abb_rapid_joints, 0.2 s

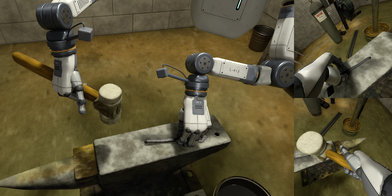R joints 70 40 -65 58 82 -76 23, 539 -222 105, -42 32 -85, 90 0 -44, 0, tips 64 97 78, 21 33 77, 5 30 64, -11 29 57, -27 33 62. L joints 31 12 -54 96 -5 -96 87, 471 44 14, 8 -11 -99, -82 -57 0, 9, tips 15 -34 124, 24 -59 125, 6 -58 124, -10 -40 65, -21 -39 59. Torso joints 486. Camera 850 93 539, -64 -29 -71, -47 88 6
T_ROB_R: MoveAbsJ [69.8,40.3,-65.0,58.5,82.5,-76.2,23.4], vmax, fine, tool0;
T_ROB_R: g_MoveTo 0.0;
T_ROB_R: Set_thumb [64.3,96.6,78.2];
T_ROB_R: Set_index [21.3,33.1,76.8];
T_ROB_R: Set_middle [5.3,30.2,63.7];
T_ROB_R: Set_ring [-11.4,29.4,56.6];
T_ROB_R: Set_little [-26.9,32.6,61.7];
T_ROB_L: MoveAbsJ [31.5,12.1,-54.0,95.9,-4.7,-95.8,87.5], vmax, fine, tool0;
T_ROB_L: g_MoveTo 9.1;
T_ROB_L: Set_thumb [14.9,-34.4,124.1];
T_ROB_L: Set_index [23.6,-59.1,124.9];
T_ROB_L: Set_middle [6.0,-58.1,124.0];
T_ROB_L: Set_ring [-10.3,-40.3,64.8];
T_ROB_L: Set_little [-21.3,-39.4,58.6];
Set_torso [486.0];

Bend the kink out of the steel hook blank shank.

T_ROB_R: MoveAbsJ [72.0,38.7,-63.1,49.6,84.6,-77.3,15.8], vmax, fine, tool0;
T_ROB_R: Set_thumb [64.5,95.9,79.3];
T_ROB_R: Set_index [21.6,30.7,66.2];
T_ROB_R: Set_middle [5.6,33.5,57.2];
T_ROB_R: Set_ring [-11.6,32.4,51.5];
T_ROB_R: Set_little [-27.1,33.7,58.7];
T_ROB_L: MoveAbsJ [31.3,12.3,-54.1,96.1,-4.7,-95.6,87.6], vmax, fine, tool0;
T_ROB_L: g_MoveTo 2.6;
T_ROB_L: Set_thumb [14.9,-37.9,124.0];
T_ROB_L: Set_index [23.5,-56.8,124.8];
T_ROB_L: Set_middle [6.0,-55.1,125.0];
T_ROB_L: Set_ring [-10.3,-40.3,66.5];
T_ROB_L: Set_little [-21.3,-39.4,59.4];
